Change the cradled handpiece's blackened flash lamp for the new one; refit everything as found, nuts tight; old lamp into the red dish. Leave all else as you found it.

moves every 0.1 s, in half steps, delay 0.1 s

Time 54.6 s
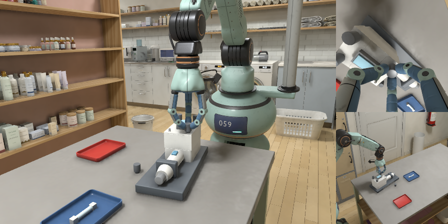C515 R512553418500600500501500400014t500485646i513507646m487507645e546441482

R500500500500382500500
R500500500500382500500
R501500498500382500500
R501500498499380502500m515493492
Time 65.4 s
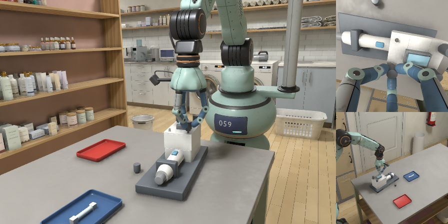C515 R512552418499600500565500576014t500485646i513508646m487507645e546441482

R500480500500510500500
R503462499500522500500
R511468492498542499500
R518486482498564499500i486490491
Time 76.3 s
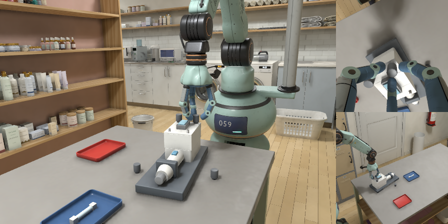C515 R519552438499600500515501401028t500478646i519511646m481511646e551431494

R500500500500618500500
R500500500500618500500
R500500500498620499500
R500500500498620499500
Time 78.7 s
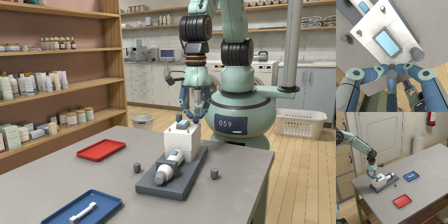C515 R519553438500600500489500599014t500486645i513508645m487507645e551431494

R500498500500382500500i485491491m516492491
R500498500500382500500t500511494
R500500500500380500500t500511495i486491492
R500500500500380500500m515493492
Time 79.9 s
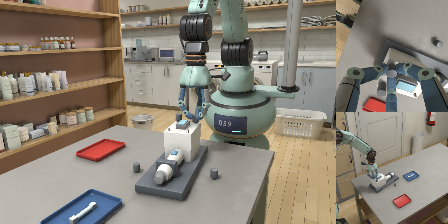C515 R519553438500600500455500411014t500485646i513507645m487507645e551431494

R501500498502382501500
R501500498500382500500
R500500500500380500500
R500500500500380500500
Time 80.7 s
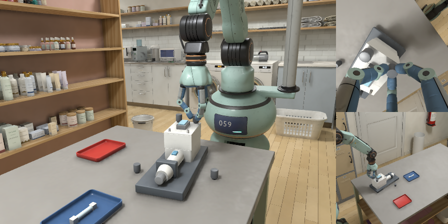C515 R519553439500600500599500486014t500485646i513507645m487507646e551431494

R501500498500386500500t500508496i490494494m511495494
R500498500500406500500t500503499i496498499m504498499
R500498500500440500500t500499500i501500500m499500500
R500498500500488500500t500497500i503501500m497501500
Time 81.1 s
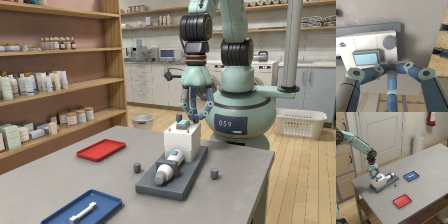C515 R519553438500600500578500563015t500485646i514508646m487508646e551431494

R500498500500538500500t500496500i503502500m496502500
R500500500500580500500
R500500500500606500500t500497500i502501500
R500500500500616500500t500497500i502501500m498501500
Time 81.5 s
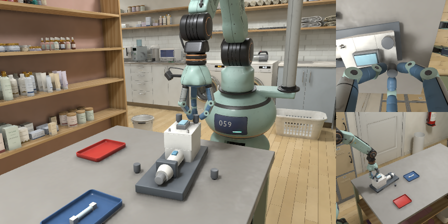C515 R519552438500600501589500545022t500481646i517510646m483509646e551431494

R500500500498618499500
R500500500498618499500m499501500
R500500500500618500500t500499501i501501501
R500500500500618500500
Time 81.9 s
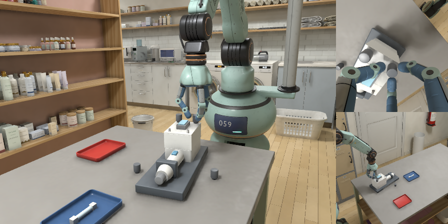C515 R519552438500600500591500459027t500478646i518511646m481510646e551431495

R500500500500618500500
R500500500500618500500
R500500500500618500500
R500500500498616499500
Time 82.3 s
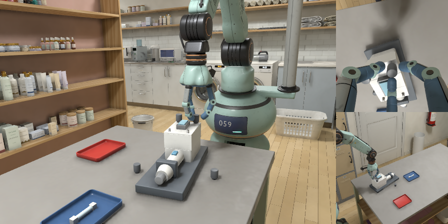C515 R519552438500600500525501403028t500477647i519511647m481511646e551431494

R500500500498618499500
R500500500500618500500
R500500500500620500500
R500500500500618500500
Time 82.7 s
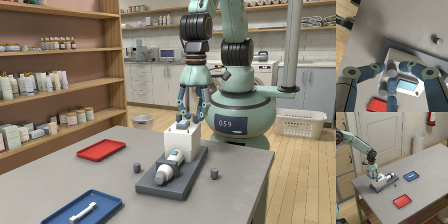C515 R519552438500600500441500419028t500477647i519511647m481511646e551431494

R500500500498618499500
R500500500498618499500
R500500500500618500500
R500500500500618500500
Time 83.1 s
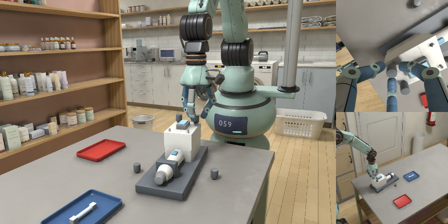C515 R519552438500600500400500496028t500477647i519511647m481511646e551431494

R500500500500618500500
R500500500500618500500
R500500500499620502500
R500500500499618502500
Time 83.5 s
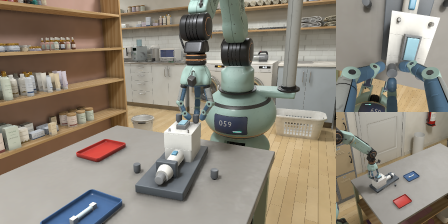C515 R519552438500600501435499576028t500477647i519511647m481511646e551431494

R500500500498614499500t500506500i495497500m504498501
R500502500498592499500
R500504500500564500500t500506499i495497499m504498500
R500502500500534500500m503498499
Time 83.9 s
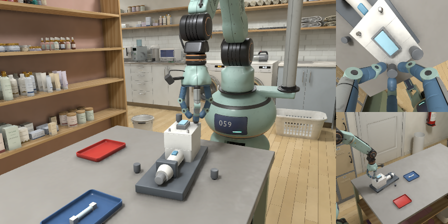C515 R519552438500600500510500600022t500482647i516510647m483510647e551431495

R500500500500512500500t500506497i492495496m508495496
R500500500t500510496i487492493m513492493
Rt500509496i488493494m511493494
R500500500500496500500m511494494
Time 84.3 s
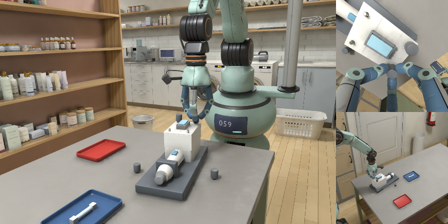C515 R519553438500600500525500597016t500484646i514508646m486508646e551431494

R500500500500476500500i488494494m511493494
R500500500500450500500t500509496m512493494
R500500500500420500500
R500500500502394501500i488492493m513494493
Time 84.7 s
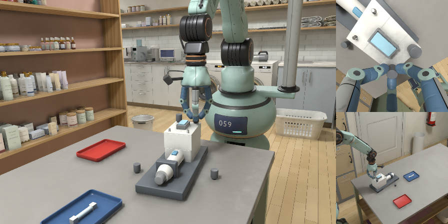C515 R519553438500600500507500600014t500485646i513508646m486507646e551431494

R500500500502382501500t500510495i487492492m514493492
R500500500500382500500t500511494i486491491m516493491
R500500500500384500500t500512494m516492491
R500500500500382500500
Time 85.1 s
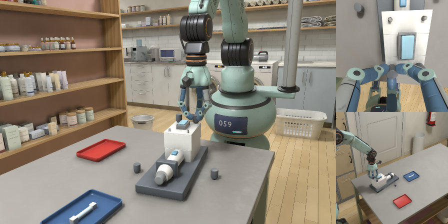C515 R519553438500600500430500572014t500485646i513508646m486507646e551431494

R500500500500380500500
R500500500502382501500
R498500499502380501500
R498500499500382500500
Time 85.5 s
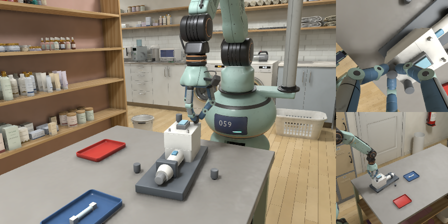C515 R520553438499600500400500490014t500485646i513508646m486507646e551431494

R498500499500382500500
R498500499500382500500
R498500499502380501500
R498500499502380501500
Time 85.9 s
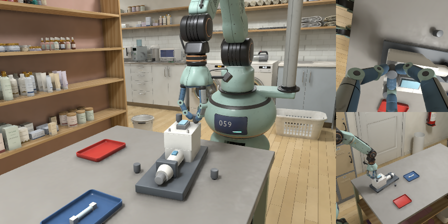C515 R520553438500600500445500417014t500485646i513508646m486507646e551431494

R498500499500380500500
R498500499500382500500i486490491m516494491
R499500497500382500500
R499500497500380500500
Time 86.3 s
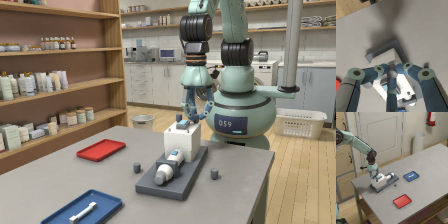C515 R519553439500600500531500405014t500485646i513508646m487508646e551431494

R499500497500382500500
R501500498502382501500
R501500498502382501500
R501500498500380500500i484492491m514492492
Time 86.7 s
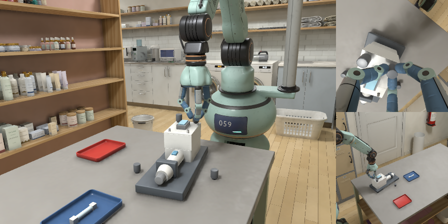C515 R519553439500600501593500465014t500485646i514507646m487508646e551431494

R500500500500380500500
R500500500500388500500t500509496i488494494m511494494
R501498498500408500500t500503499i496497498m504498498
R500496500500440500500t500499500i501500500m500501500
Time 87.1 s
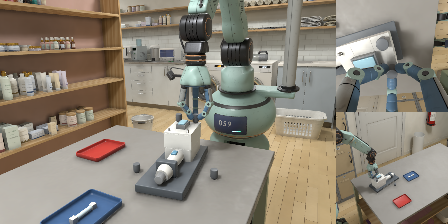C515 R519553438500600501586500550014t500485646i513507646m487508646e551431494

R500498500500488500500t500497500i503501500m498502500
R500498500500536500500t500495500i504502500m497502500
R500498500500578500500
R500500500498606499500
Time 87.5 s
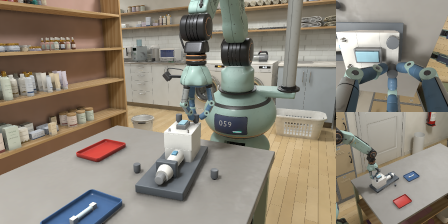C515 R519552438500600501580500561020t500482646i516509646m485510646e551431494

R500502500498616499500t500498500i502501500m498501500
R500500500500618500500i501501500m498501500
R500500500500618500500i501501500m498501500
R500500500500618500500t500499500
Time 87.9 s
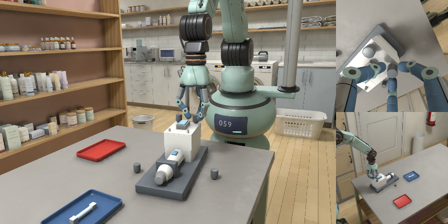C515 R519552438500600500598500482026t500479646i519510646m482511646e551431494

R500500500500618500500
R500500500500618500500
R500500500500620500500m499500500
R500502500498614499500t500504500i496498500m503497500
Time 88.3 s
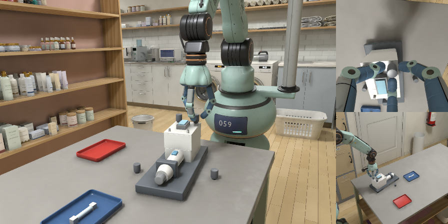C515 R519552438500600501547501412028t500478646i519511646m481512646e551431494

R500502500498590499500
R500502500500566500500t500504500i496498500
R500502500500534500500t500504500i496498500m504498500
R500502500500510500500t500501500i497499499m502499499
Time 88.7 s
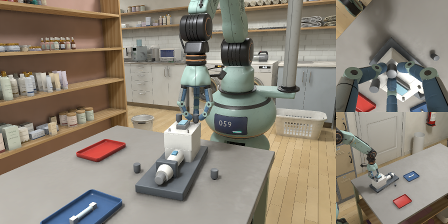C515 R519553438500600500480500402021t500482646i516509646m484509646e551431494

R500500500500502500500t500505497i492496496m507496496
Rt500508496i489494494m510494494
Rt500506497i492495495m508496496
R500500500500496500500t500507497i491495495m508495496
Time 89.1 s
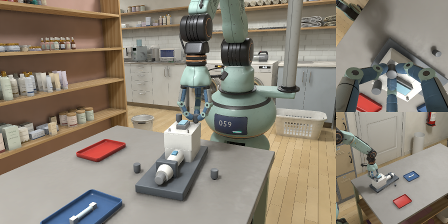C515 R519553438500600500475500403015t500484645i513508646m487508645e551431494

R500500500500476500500
R500498500500450500500
R500498500500420500500i492494495
R500498500500396500500
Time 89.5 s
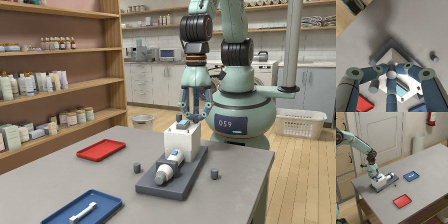C515 R519553438500600500494500400015t500484645i513508645m486507645e551431494

R500498500500384500500i491493495m510496496
R498496499502382501500t500509496i490492494m511495494
R498496499502382501500t500510496i488492493m513494494
R500496500500380500500t500510495i487491492m513493493
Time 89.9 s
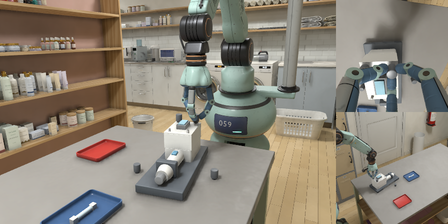C515 R519553438500600501569501428015t500484645i513508646m487507645e551431494

R500496500500382500500i486491492
R500496500500382500500
R500496500500382500500
R500498500500386500500
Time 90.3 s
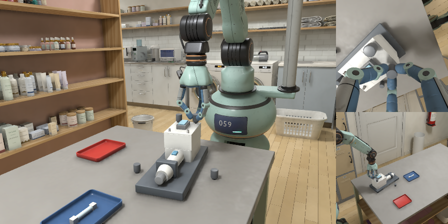C515 R519553438500600500600500498014t500484645i513507646m487507645e551431494

R500498500500408500500
R500498500500434500500
R500500500500466500500
hold
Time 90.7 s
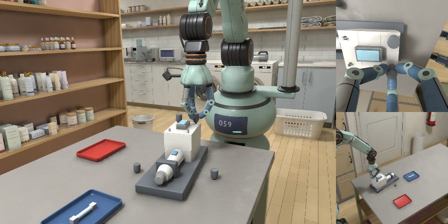C515 R519552438500600500571500571014t500484645i513507645m487507645e551431495

Rt500508496i489493493m510494494
Rt500506497i492494495m508496496
R500496500
R499480502500508500500
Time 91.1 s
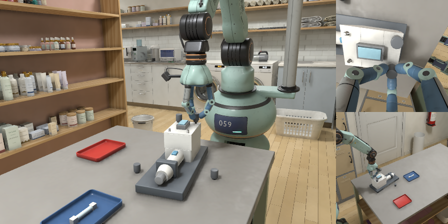C515 R519552438500600500567500574014t500484645i513507645m487507645e551431495

R496462503500520500500
R489460517500548500500
R482474533500576500500
R473492547500594500500t500508497i490494495m508495496
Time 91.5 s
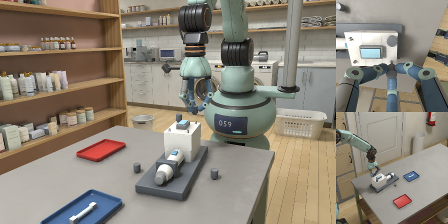C515 R519547439500600500576500565015t500484645i514507645m487508645e553428499

R467510555500602500500t500509496i489493494m510494494
R467524555500606500500t500510495i487493493m511493493
R468534551500608500500t500511495i486492492m512492493
R472544544502608501500
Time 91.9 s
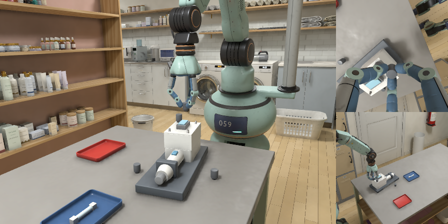C515 R512547451500600500599500489014t500484645i514507645m487507645e552426503

R477552538502606501500
R483558530500608500500
R487564523500608500500
R490568515500608500500
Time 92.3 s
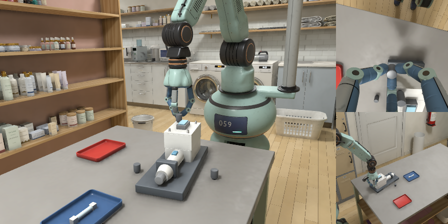C515 R507558459500600500560500420014t500484645i513507645m487507645e546429501

R493568510499608502500
R496566505499600502500
R498564504500590500500
R499550502500556500500
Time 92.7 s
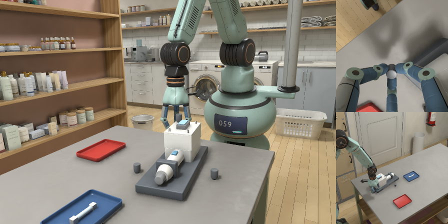C515 R505573462500600501485501401014t500484645i513507645m487507645e539436494

R500534500
R500518500t500509496i489493494m509494495
Rt500507497i492495496m507495497
Rt500508496i490494495m508494495
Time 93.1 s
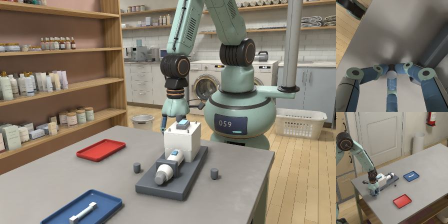C515 R505581462500600501461501408014t500484645i513507645m487507645e535441490

Rt500509495i488493493m510493494
R500500500500500500500t500511495i487492493m512492493
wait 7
Rt500510495m511493494
Rt500505498i494496497m505496497
Rt500499500i501500500m499500500
Rt500498500i502501500m498501500
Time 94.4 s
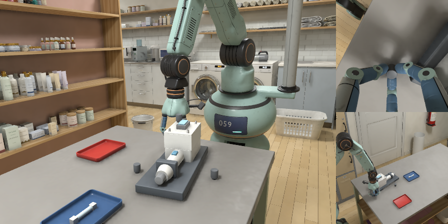C515 R505580462500600501461501408015t500484646i514507646m487507645e535441490

Rt500496500i504502500m497502500
Rt500496500m497502500
hold
Rt500498501i503502501m497502501
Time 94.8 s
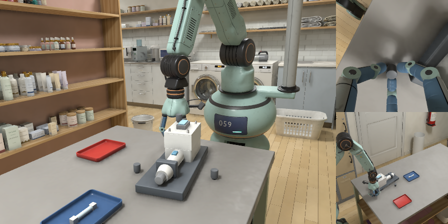C515 R505581462500600501461501408023t500479646i517509646m484509645e535441490

Rt500498501i503502501m497502501
R500486500m497502501
R500464500t500498500i502502500
R500438500500512500500
R502414501500532500500
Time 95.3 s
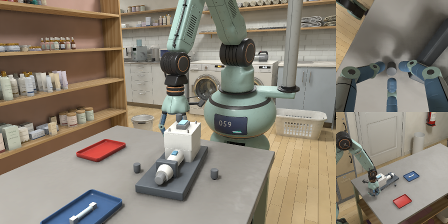C515 R505577462500600501462500408030t500477647i520511646m480511646e536438492

R501404498498562499500m499501500
R502404496498590499500
R500408491500606500500
R501408485500612500500
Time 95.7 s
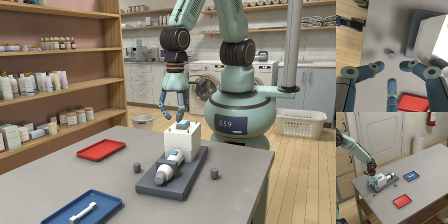C515 R505557462500600500426500433032t500476646i521512646m480512646e546429502

R502408479500614500500
R502410474498614499500
R502414468498614499500
R504418460499612497500
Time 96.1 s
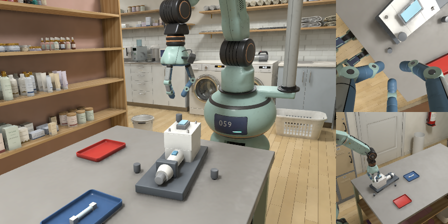C515 R505537457499600500401499512032t500476646i521512646m479512646e554423510

R506434456501600498500
R504458455500584500500
R503500462500578500500
R501542470498584499500
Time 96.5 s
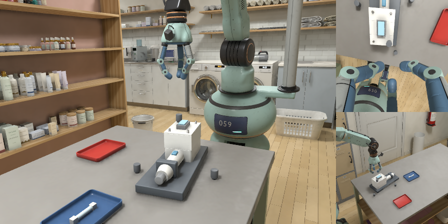C515 R506523449500600501430499572032t500476646i521512646m479512646e556423510

R501572480498594499500
R501588489500606500500
R501580494499596502500
R499564497499576502500
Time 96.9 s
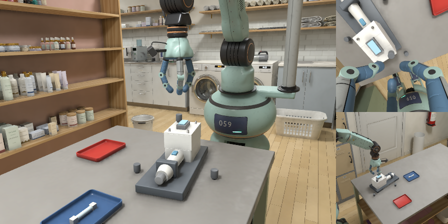C515 R507536443500600501501499600032t500476646i521512646m479512646e551427502

R500538500498546499500
R502514501498518499500
hold
R500500500
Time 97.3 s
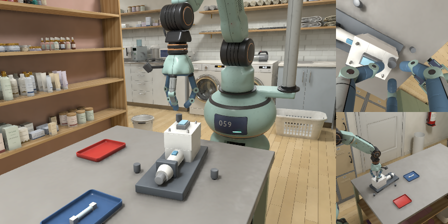C515 R507545443500600500538500593032t500476646i521512646m479512646e549429498

hold
R500510500
R500526500500502500500
R500534500
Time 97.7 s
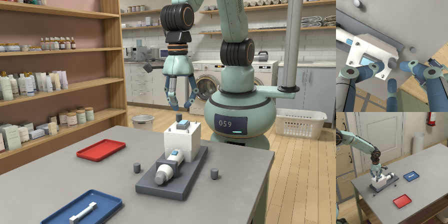C515 R507545443500600500538500593032t500476646i521512646m479512646e548430498

R500532500t500501500
R500522500t500510500i491495500m509495500
R500510500t500507498i491495497m508495497
R500504500t500504500i496498500m503498500
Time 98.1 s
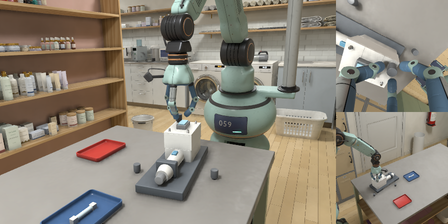C515 R507552443500600500539500592029t500478647i520511646m480512646e546432495

Rt500503501i497498501m503498501
Rt500507497i492495496m508495496
Rt500517491i479488487m522487487
Rt500525484i470483475m531482475
